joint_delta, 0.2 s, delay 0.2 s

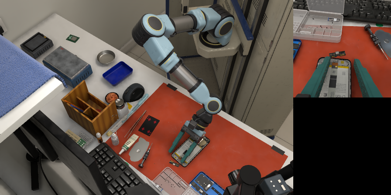R joints 65 66 68 122 50 -77 120, 700 -391 779, 49 -59 -64, -77 -63 0, 51. Torso joints 540. Camera 1209 -512 1892, -58 2 -81, 10 99 -5

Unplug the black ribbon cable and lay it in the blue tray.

R504498501503500502499493
